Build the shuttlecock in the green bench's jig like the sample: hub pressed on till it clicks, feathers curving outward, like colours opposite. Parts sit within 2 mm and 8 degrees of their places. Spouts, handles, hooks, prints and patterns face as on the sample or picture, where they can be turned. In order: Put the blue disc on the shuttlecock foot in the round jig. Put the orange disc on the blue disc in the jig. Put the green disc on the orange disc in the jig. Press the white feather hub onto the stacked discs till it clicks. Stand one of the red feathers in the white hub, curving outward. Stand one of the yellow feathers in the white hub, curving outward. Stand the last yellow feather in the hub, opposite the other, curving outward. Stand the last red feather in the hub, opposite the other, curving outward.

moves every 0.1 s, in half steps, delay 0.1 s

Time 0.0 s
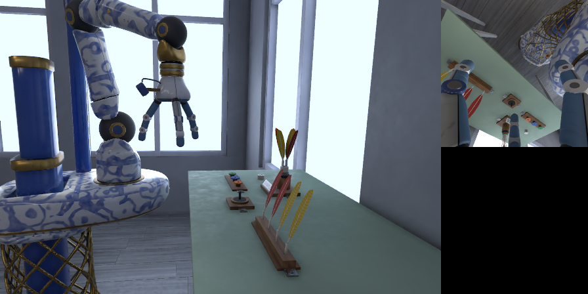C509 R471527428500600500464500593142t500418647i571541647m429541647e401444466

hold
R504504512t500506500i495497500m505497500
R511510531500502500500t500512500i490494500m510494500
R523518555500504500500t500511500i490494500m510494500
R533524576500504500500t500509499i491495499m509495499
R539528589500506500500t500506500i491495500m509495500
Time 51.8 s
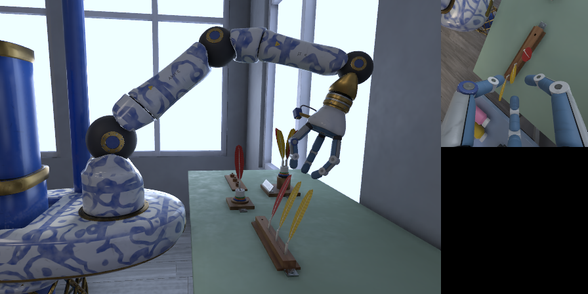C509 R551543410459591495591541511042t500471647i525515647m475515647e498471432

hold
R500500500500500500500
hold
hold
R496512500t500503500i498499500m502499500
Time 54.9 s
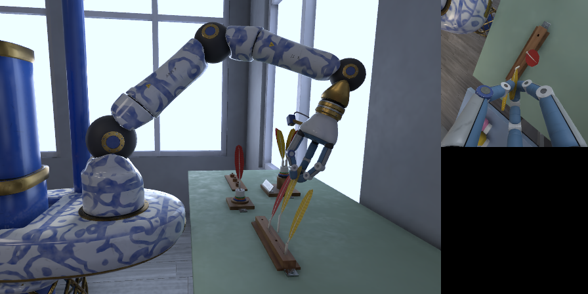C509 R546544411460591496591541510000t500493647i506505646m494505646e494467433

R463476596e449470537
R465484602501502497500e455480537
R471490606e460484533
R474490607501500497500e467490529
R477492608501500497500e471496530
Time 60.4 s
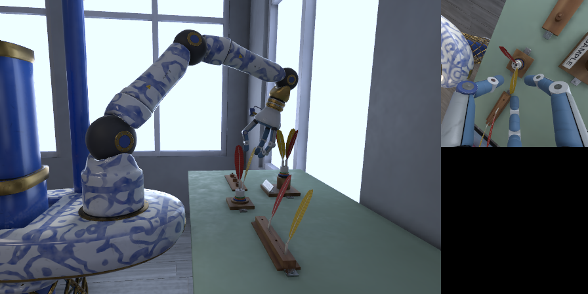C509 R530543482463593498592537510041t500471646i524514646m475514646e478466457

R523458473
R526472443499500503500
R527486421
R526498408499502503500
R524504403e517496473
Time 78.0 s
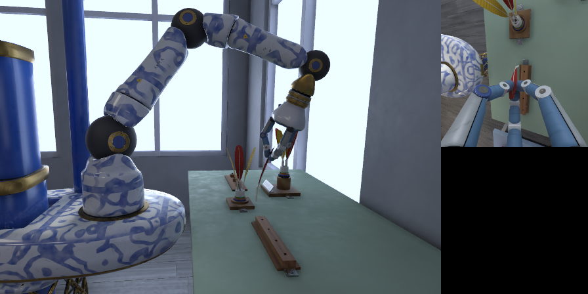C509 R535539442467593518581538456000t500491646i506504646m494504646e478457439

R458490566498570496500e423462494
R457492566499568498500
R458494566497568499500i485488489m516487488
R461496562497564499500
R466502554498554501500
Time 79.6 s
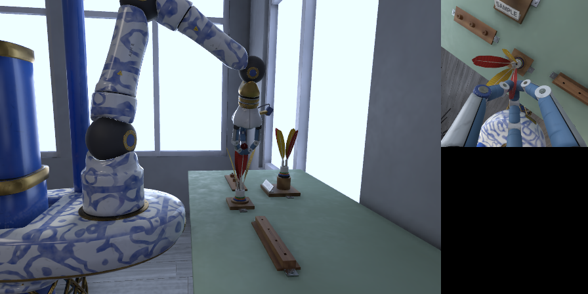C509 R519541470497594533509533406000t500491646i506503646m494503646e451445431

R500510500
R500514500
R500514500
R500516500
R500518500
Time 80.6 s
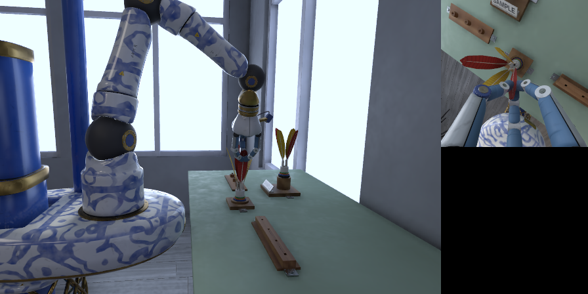C509 R519547469497594534509534406000t500491646i506503646m494503646e453446434

R501498502
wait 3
Rt500508496i493494495m507493495
Rt500501500i499500500m501500500
Rt500499500i501500500m499500500
Rt500499500i501500500m499500500
Rt500498499i502500499m498500499
Rt500498499i503501499m498501499
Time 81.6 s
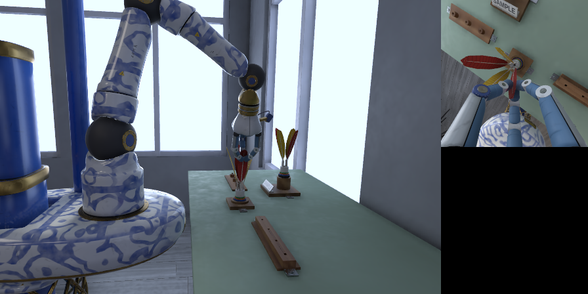C509 R519547469497594533509534406003t500488647i507504646m493504647e453446434

Rt500491500i508505500m491505500
Rt500485500i514508501m486508501
Rt500483500i516510501m483510501
Rt500483500i517510500m483510500
Rt500488500i513508500m486508500
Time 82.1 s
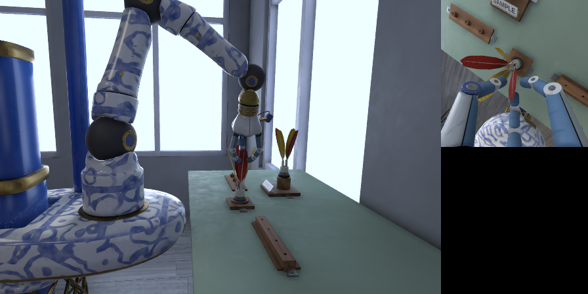C509 R519547469497594533509533406031t500474646i520511646m481511647e453446434

hold
hold
hold
R500490496
R502472488
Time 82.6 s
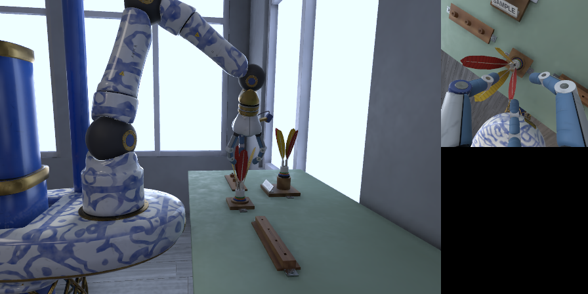C509 R519547469497594533509533406060t500462646i532519646m467519647e453446434

R501450482
R501432476
R502418473
R502410475
R502420480
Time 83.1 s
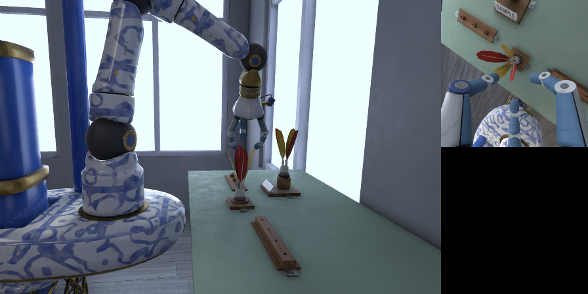C509 R520532464497594534509534406060t500462646i532519646m467519647e448443423

R503442486
R501466493
hold
R500498500
hold
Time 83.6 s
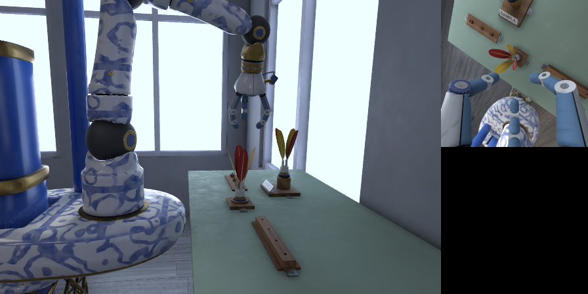C509 R520518461497594534509534406060t500462646i532519646m467519647e446442417

hold
hold
hold
hold
hold
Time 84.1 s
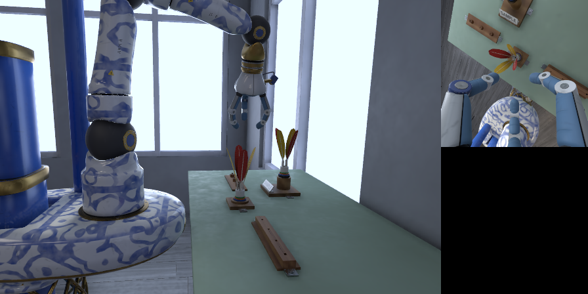C509 R520518461497594533509534406060t500462646i532519646m467519647e446442417

hold
hold
hold
hold
hold
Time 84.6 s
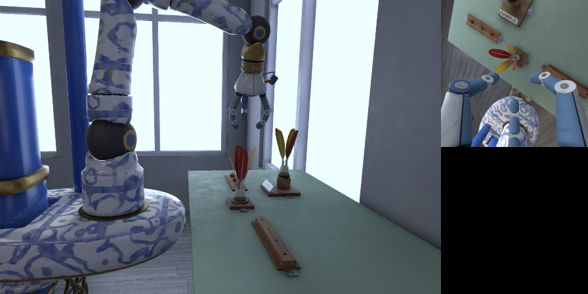C509 R520518461497594533509534406060t500462646i532519646m467519647e446442417

done
